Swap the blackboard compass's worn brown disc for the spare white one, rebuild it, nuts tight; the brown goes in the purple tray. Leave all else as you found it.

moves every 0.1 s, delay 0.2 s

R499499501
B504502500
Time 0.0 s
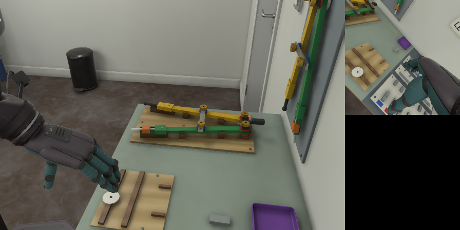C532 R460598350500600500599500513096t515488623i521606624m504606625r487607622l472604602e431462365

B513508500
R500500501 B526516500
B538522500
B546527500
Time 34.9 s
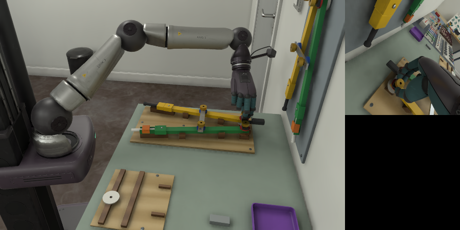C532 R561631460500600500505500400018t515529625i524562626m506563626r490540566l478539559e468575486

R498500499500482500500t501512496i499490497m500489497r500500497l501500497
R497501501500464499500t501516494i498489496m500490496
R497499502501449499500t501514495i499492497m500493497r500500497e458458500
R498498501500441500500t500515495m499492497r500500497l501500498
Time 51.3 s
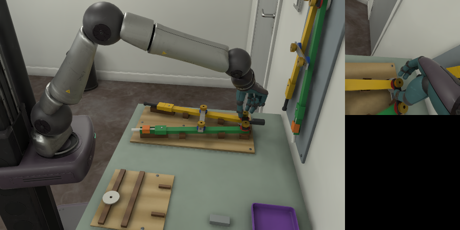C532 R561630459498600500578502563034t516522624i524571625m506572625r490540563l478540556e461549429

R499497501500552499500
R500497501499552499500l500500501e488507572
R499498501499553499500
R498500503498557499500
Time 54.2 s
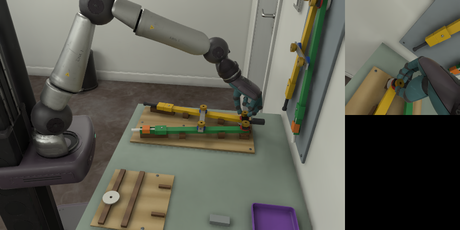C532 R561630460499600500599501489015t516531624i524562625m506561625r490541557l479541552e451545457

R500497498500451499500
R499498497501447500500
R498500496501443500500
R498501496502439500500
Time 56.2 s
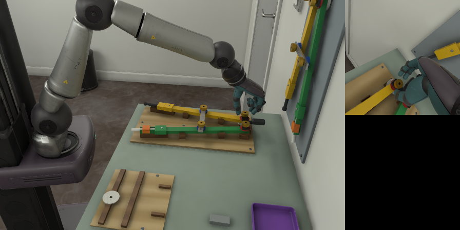C532 R561629460498600500598502518034t515522624i524572625m506572625r490540564l478539559e453544445

R498501502499560499500
R498502502498565499500
R498503502498569499500
R499502500498568499500t500504500i500496500m500496500
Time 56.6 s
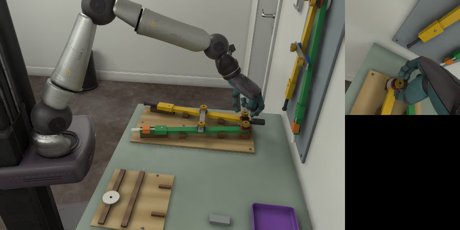C532 R560630460498600502585502448034t515522624i524572625m506572625r490540566l478539559e452552474

R500500499498565500500
R500499498498552500500t500504500i500496500m500496500
R499499499499531501500t500503500i500496500m500496500
R498500499499514500500t500503500i500496500m500496500
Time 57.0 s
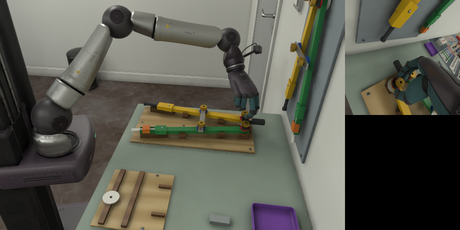C532 R561630460500600501524501403028t515526624i524568625m506568625r490540566l478539559e465570484

R498499499t500503500i500496500m500496500
Rt500503500i500496500m500496500
Rt499504500i500501500m500496500
Rm500501500
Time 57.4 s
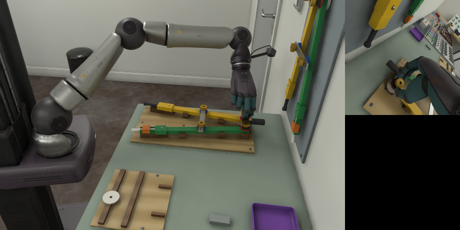C532 R561630460500600500505500400021t516529624i524564625m506564625r490540566l478539559e468573484

R499500500500497500500t500503499i499497499m500499499
R498500501500482500500t501507498i499494499m500496498r500501498l501501498
R498501501501464500500t501505498r500500497
R497499501501448500500t501507498m500495499l501501497
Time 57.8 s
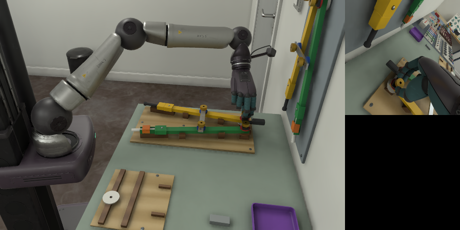C532 R561631460500600500507500400018t515531624i524564625m506564625r490540566l478539559e466572485

R498498501500440500500t500508498i499494499r500500497
R499496500500438500500t500510497i499494498m500495498r500500497l500500498
R500495499500438499500t500511497i499492498m500494498r500500497l500500498
R501495498500443499500t500513496i499492497m499493497r500500497l500500498
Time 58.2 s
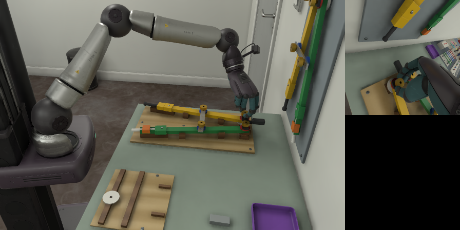C532 R560630461499600501553501415016t516532624i524564626m506563625r490540562l479540556e456560482

R501495498500447498500t500514496m499493497l500501498
R500496498500452499500t500515495i498491497m500492497r500501497l500501498
R500496498501455499500t500516495i499492498l500501498
R500496498501456499500l500501498
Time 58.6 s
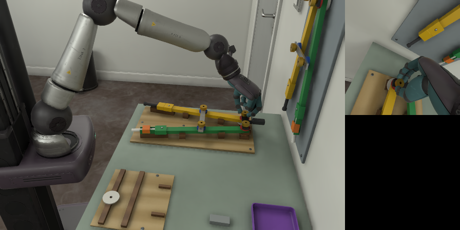C532 R561630460498600500595501469015t516532624i524562625m505562625r490540559l479540554e451547465

R500496498501456499500r499501499
R500496498501453499500
R499497497501450499500
R499499496501445499500i498493498r500502499
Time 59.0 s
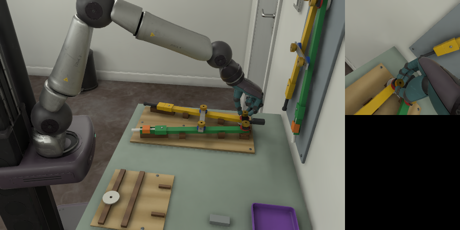C532 R561630460499600500598501521015t516531624i524561625m506561625r490541557l478542551e453544444

R498500496501441499500
R498501497501438500500
R498502497501437500500t500512496i499494498m500494497
R498502498501438501500t500504499i500498499m500498499
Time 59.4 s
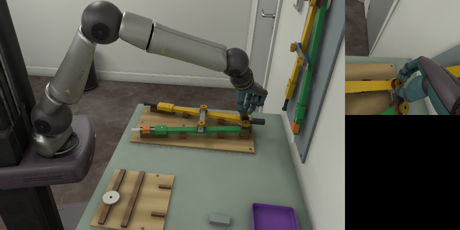C532 R561630460500600499567501574015t516532624i524562625m506562625r490543556l478542551e462550427

R498502499501447501500t500499500i500501500m500501500r500499500
R498501498501481501500t500496500i500503500m500503500
R498500498500518501500t500494500i500504500m500504500e486484502
R497498497500548501500t499491500i499509500m500509500r500500503l500498504
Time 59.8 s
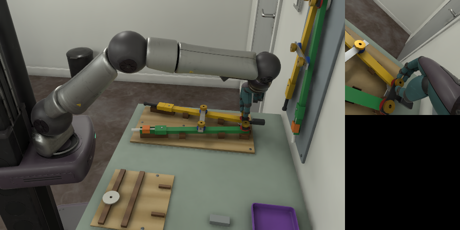C532 R561630460501600500502500600017t516532624i525563626m506563625r490543556l478542551e477566420

R498496498500563501500t499494501i499509500m500509500r500499504l500499503
R500496500500568500500t499496500i499505500m500505500r500498507l501498504
R501495501500569500500t500499500i499500500m500501500l501499504
R500496502500565499500i500498500m500498500r500499504l501499504
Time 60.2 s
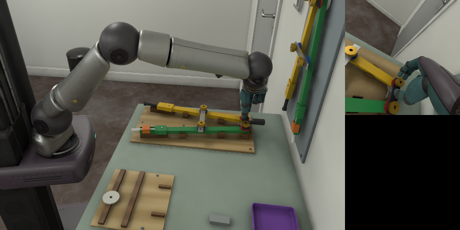C532 R561630459499600500547501588035t515523625i524573626m506573625r490541559l478540554e465553424

R500496502500560499500r500500502l500500503
R500496502500555499500r500500502
R500497502499552499500r500500502l500500501
R500497502499551499500
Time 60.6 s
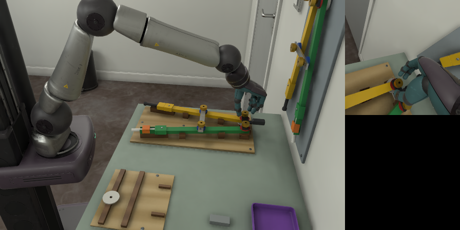C532 R561629460498600500592501540034t515522624i524572626m506572625r490540564l479539558e456545437

R499498502499552499500
R498500502499557499500
R497502502498562499500
R498503502498566500500
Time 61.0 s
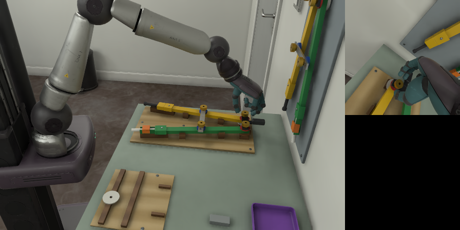C532 R561629460499600501598502480034t515522624i524571626m506571625r490540566l479539559e451545458

R498503502498568500500t500505500i500494500m500495500
R500501500498567500500
R500500499498561500500i500494500m500495500
R500500499498542500500t500504500i500494500m500495500
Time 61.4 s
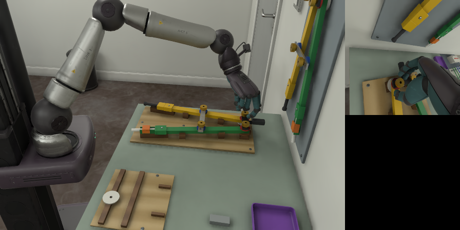C532 R560630461500600502549502413029t515524624i524569626m506569625r490540566l479539559e459562482

Rt500504500i500494500m500495500
Rt500504500i500494500m500495500
Rt500504500i500499500m500500499
Rt500503499i499497499m500498499
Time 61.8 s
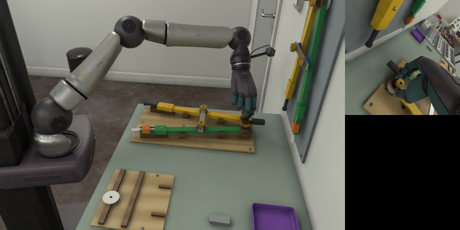C532 R561630460500600500506500400019t515529624i524562626m506564626r490540566l479539559e468572483

Rt500509498i499494498m500495498r500500498l500500499
Rt501515495i498490497m499491497r500500497l501500497
R499499499501497500500t501516495
R498500500501482500500t501517495i498489497m499491497r500500497l501501497
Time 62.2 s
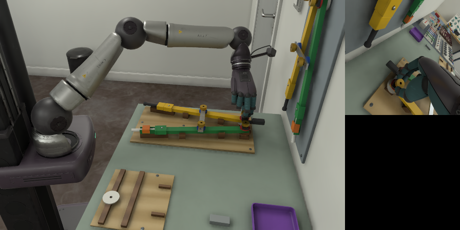C532 R561630460500600500505500400016t515531624i524561626m506563625r490540564l479539558e468572483

R497500501500464500500t501516495m500491497r500500497l501501498e469471504
R497499501500449500500l500500498
R497498501500440500500r500500497l500500498
R498497500500437500500
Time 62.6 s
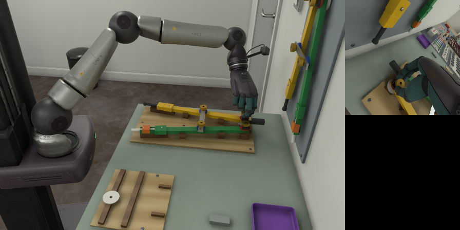C532 R561630461500600500537500407015t516532624i524560626m506562625r490540561l479540555e460564483

R499495499500438499500i498489496r500501497l500501498
R500495499500442499500
R500495498500447499500
R500496498500452499500r499501499l500501499
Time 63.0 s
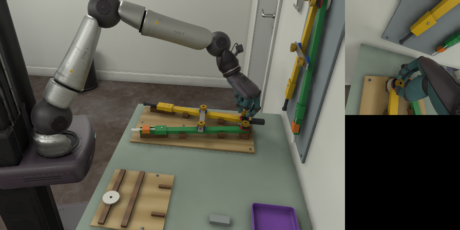C532 R561630460499600500589501455015t516531624i524560626m506562626r491541558l479540552e451549469

R500496498501455499500
R500496498501456499500
R500496497501455499500r500501499l500501499
R500496497501453499500
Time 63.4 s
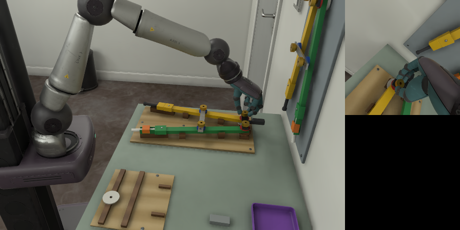C532 R561630460498600500600502508015t516531624i524560626m506562625r490541557l478541552e453544449

R499496496501451499500
R499498496502446499500
R499499495502441499500
R499500496502437499500
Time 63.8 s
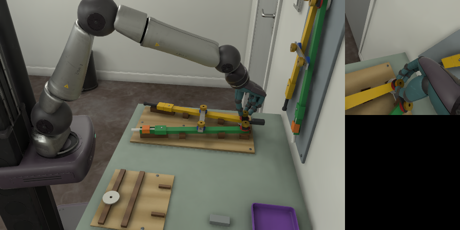C532 R561630460499600499584502554015t516531624i524560626m506562625r490542556l478542551e457546435

R499501496502436499500t500512496i498492497m500494497r500501500
R499501497501438500500t500504499i499497499m500498499
R499501497501447500500t500499500i500501500m500501500r500499500
R499500497500481501500t500497500i500503500m500503500r500499500
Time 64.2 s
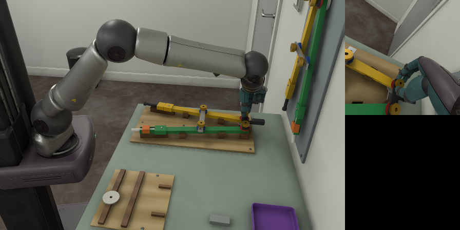C532 R561630460500600500526500596015t516531624i524560626m506562625r490542556l478542551e469557421

R498499496500518501500t499495500i500505500m500505500
R498497496500548500500t499490500i500512499m500510500r500499504l501498502e461457505
R499495497500563500500t499494500i499512499m500509500l501497504
R500494499500568500500i499507499m500504500r500499507l500498504
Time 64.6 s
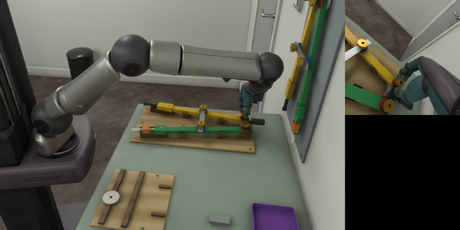C532 R561630459499600500511500599024t516527624i525565626m506566626r490542556l478542551e477566420

R501494501500568499500i499500500
R501495502500564499500i500497500r500500504l500500502
R500496502500559499500m500499500
R500496502500555499500r500500502l500500502
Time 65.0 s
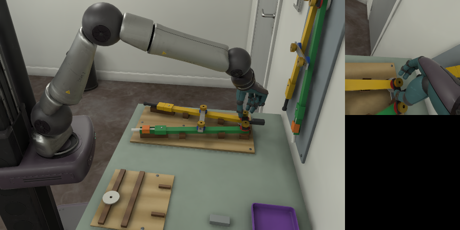C532 R561629459498600499578502562036t515522624i524573625m506572625r490540563l478540555e461549428

R500497502500551499500l500500502
R500497502499551499500
R499498502499552499500l501500502
R498500503498557499500
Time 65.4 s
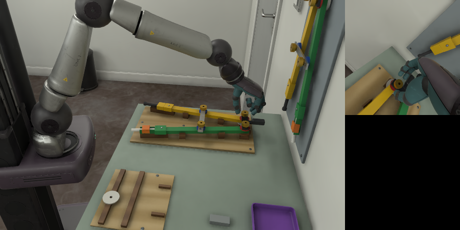C532 R561629460499600501600501503035t515522624i524572625m506572625r490540566l478540558e452544447

R497501503498562499500
R498502503498566500500
R498502502498568500500t500505500i500496500m500495500
R500501500498567500500
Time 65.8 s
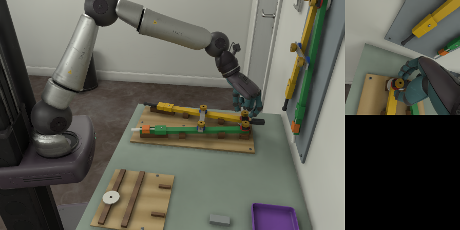C532 R560630460499600502579502439035t515522624i524572625m506572625r490540566l479540559e451550469

R501501499498560500500i500496500m500495500
R500500499499541501500t500504500i500496500m500495500
R499500500499521501500t500504500i500496500m500495500
Rt500504500i500496500m500495500
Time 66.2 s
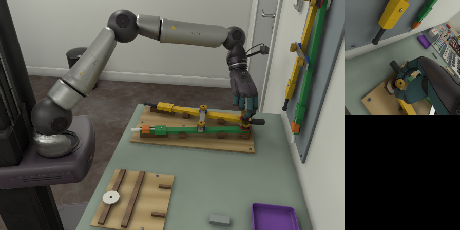C532 R561630460501600501517500401025t515527624i524567625m506566625r490540566l479540559e463567483

R499500500500502501500t500504500i500496500m500499499
R499500500t500504500i500496500m500499499
Rt500499500i500495500
Rt500505498i499498499m500495498
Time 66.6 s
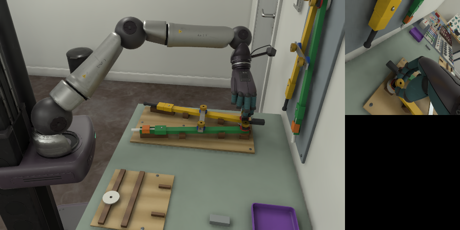C532 R561630460500600500505500400018t515530625i524563625m506564626r490540566l479540559e468572483

R498500500500490500500t501510497i499496499m500493498r500500497l500500498
R497501501500474500500t501513496i499496498m500493497
R497500501500457500500m500493498r500500497l501500497
R497499501500446500500t500512497i499494498r500500497
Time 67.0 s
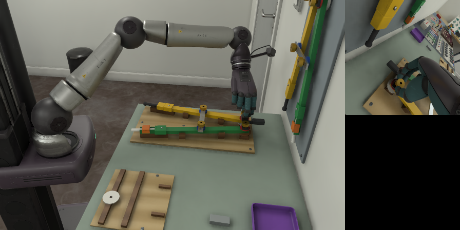C532 R561630460500600500511500401016t516531624i524562625m506563625r490540564l479540558e468572483

R498498500500441499500t499513496i499493498m500492497r500500497l501500498
R499496499500439499500t499515495i498492497m500491496r500500497l500500498
R500496499500441499500r500500497l500500498
R501495498500444499500l500500498
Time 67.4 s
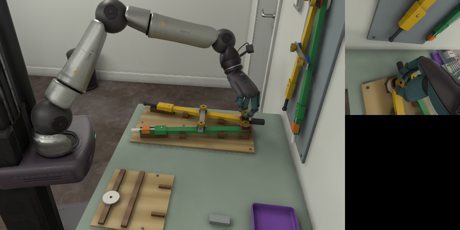C532 R560630461499600500566501425015t517532624i524562625m506563625r490540561l479540555e456558479

R500496498501449499500m499491497r500501497l500501498
R500496497501453499500
R500496497501456499500
R500496498500457499500t499515495r499501499l500501499
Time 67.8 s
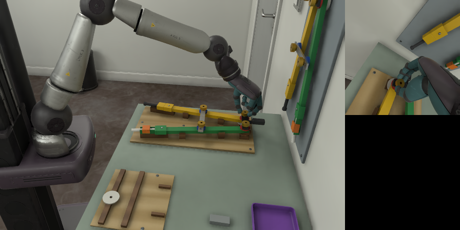C532 R561630461498600500598502480015t517532624i523562625m506562625r491541558l479540553e451547461

R500497497501456499500
R500497497501455499500
R499499496501451499500r500502499
R499500496502447499500
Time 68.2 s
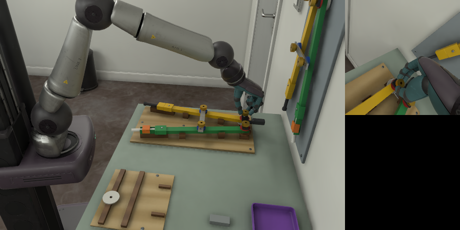C532 R561630460499600499595502531015t516532624i523562625m506563626r490541557l478541552e454544442

R499501496502442499500e534531456
R499502496502439500500
R499501498501440500500
R500501499501442500500
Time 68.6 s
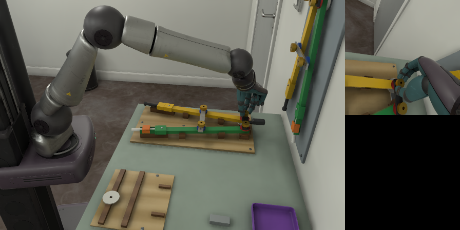C532 R561630460500600499559501581015t516532624i523562625m506563626r490543556l478542551e462551426

R500499500501454500500
R500496500501472501500
R499494500
hold
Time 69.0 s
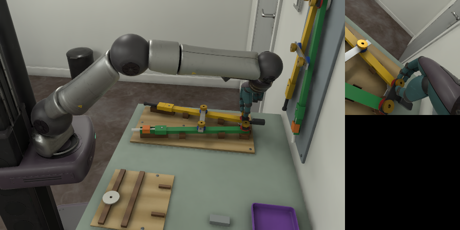C532 R561630460501600500500500600015t516532624i523562625m506563626r490543556l478542551e477565420

R498497499t499513496i500495499m500492497
R499498499500500500500t498510497i500496499m500493497l500500499
hold
Rt499510497
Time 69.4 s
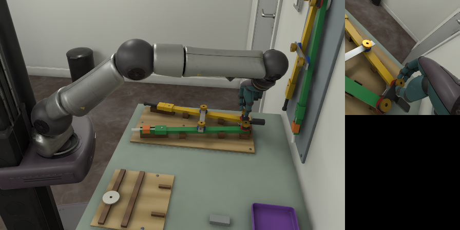C532 R561629460500600500494500600015t515532624i524562625m506563626r490543556l478542551e479569421

R499499500500502500500t500510497
R499499503500510500500
R499498507500521500500
R499497510500531500500
